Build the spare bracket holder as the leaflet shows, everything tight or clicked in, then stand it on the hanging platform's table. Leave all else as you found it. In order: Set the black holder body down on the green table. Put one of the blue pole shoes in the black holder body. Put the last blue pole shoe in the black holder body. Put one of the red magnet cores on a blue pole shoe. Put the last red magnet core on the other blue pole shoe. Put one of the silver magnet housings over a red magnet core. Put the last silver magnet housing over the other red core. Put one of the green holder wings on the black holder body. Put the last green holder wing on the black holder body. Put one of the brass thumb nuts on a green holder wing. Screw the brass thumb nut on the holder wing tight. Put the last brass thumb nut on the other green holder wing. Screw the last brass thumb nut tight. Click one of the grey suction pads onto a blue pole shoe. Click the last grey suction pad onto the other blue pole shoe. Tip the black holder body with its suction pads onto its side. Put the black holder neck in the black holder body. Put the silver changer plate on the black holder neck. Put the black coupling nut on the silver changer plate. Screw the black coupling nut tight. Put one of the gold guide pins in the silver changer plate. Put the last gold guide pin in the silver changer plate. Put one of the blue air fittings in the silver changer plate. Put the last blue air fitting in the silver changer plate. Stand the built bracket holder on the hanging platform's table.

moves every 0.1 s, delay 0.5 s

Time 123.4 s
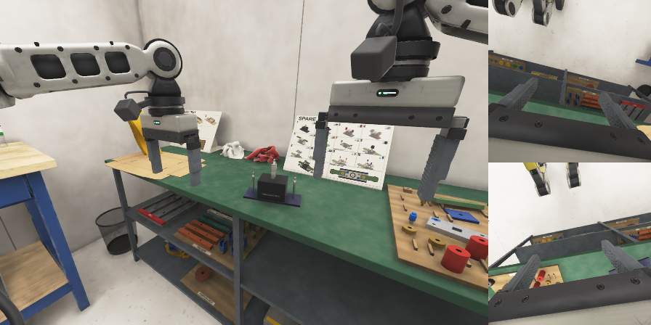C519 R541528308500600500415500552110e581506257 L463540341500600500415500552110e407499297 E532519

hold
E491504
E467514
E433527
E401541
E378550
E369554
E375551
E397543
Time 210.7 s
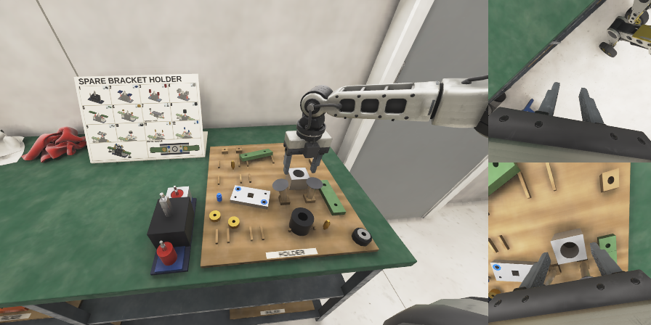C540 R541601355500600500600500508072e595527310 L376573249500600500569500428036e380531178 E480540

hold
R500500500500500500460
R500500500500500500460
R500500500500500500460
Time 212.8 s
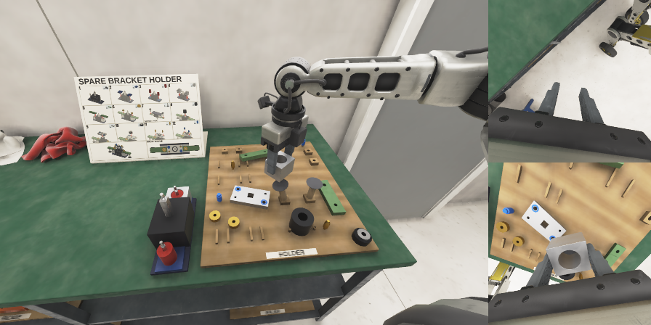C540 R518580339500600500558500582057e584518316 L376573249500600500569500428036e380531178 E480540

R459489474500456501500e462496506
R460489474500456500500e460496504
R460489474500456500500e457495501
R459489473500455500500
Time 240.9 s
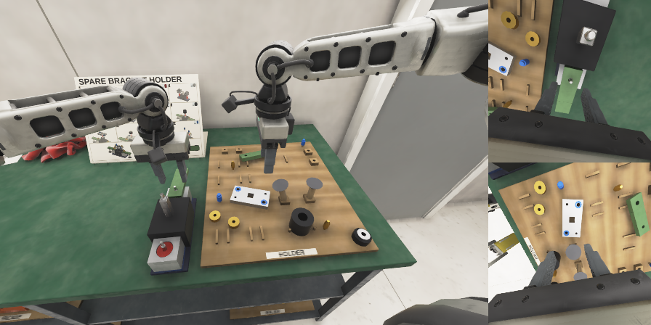C540 R513574336500600499495501600052e581508314 L454586335500600500401500489043e412528277 E480540

hold
L500501500
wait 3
B500500503
B500500515
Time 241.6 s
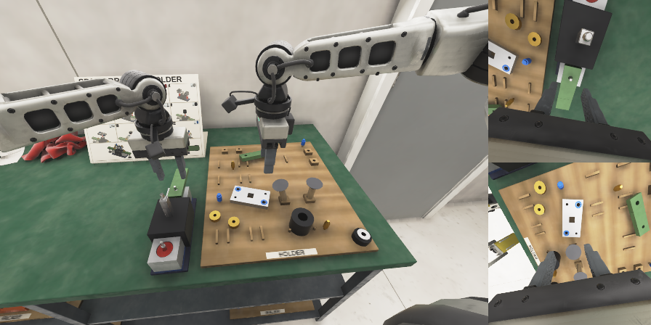C540 R513574336500600499495501600052e581508314 L454585335500600500401500489043e412527276 E480540

B500500531
R498500500 L498500500 B500500547
B500500558
B500500564
B500500564
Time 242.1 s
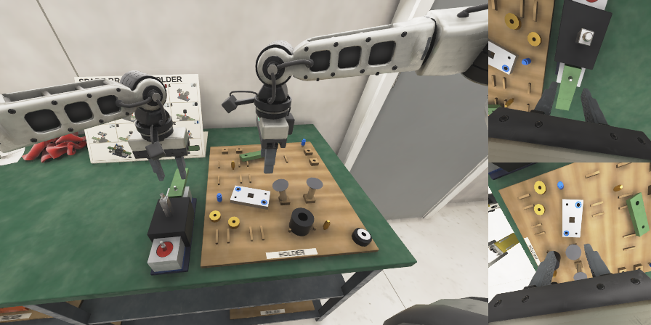C540 R513574336500600499495501600052e580508314 L454585335500600500401500489043e412527276 E480540

B500500559
B500500550
B500500536
B500500520
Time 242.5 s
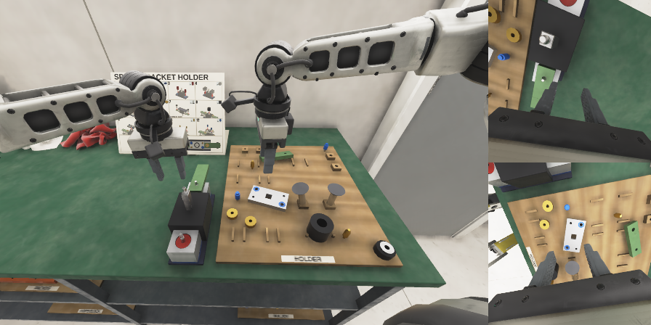C540 R513574336500600499495501600052e578508316 L454585335500600500401500489043e410527274 E480540

R501500500 L501500500
R502500500
L501500500
hold
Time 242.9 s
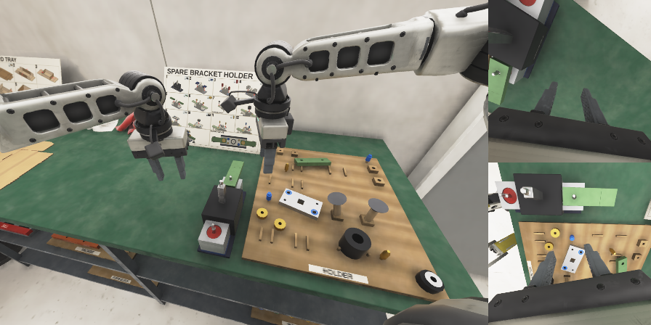C540 R513574336500600499495501600052e579508315 L454585335500600500401500489043e411527275 E480540

hold
R506503506501511500500
R514506512502524500500
R520509517502535499500
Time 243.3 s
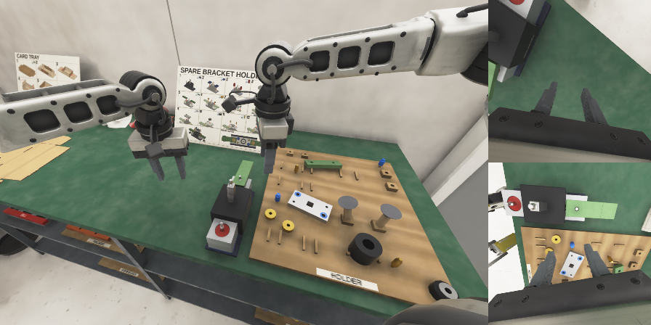C540 R513574336500600499495501600052e581508314 L454585335500600500401500490043e412527276 E480540

R523512520503542498500
R525513521503545498500e506501497
R526512521502545498500
R526511521502545497500
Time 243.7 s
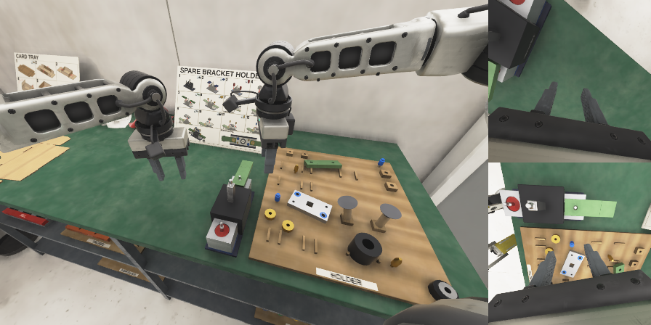C540 R516575339500600501512499599052e583509313 L454585335500600500401500489043e412527276 E480540

R526512520502545496500e504512502
R526512520501545496500
R526512520500546496500
R525512520500546496500
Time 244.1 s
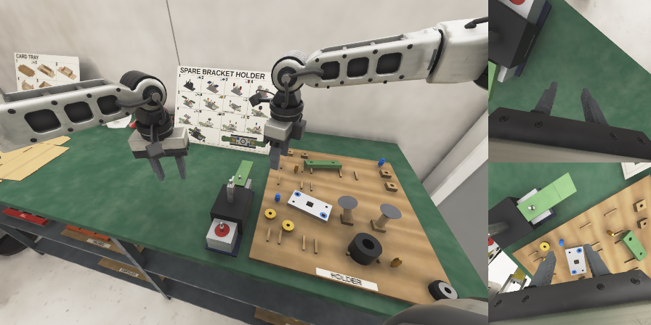C540 R525580347504600503565495576052e586510312 L454585335500600500401500489043e412527276 E480540

R524512519500545497500e499514504
R525512519499545497500e497514505
R525512519498545497500
R523511519498545497500
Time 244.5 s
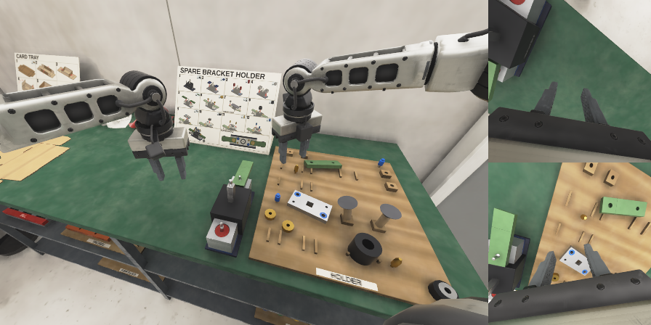C540 R537585356510599499598490517052e586514313 L454585335500600500401500489043e412527276 E480540

R523512519497545497500
R523512519497544498500
R522511518497542499500
R517509515498535500500
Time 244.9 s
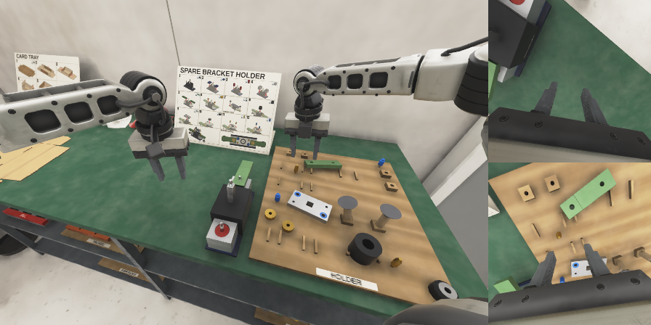C540 R548591365511599490585485450052e584520316 L454585335500600500401500489043e412527276 E480540

R512507512499525500500
R507503506500513499500
R502501502500504499500
hold
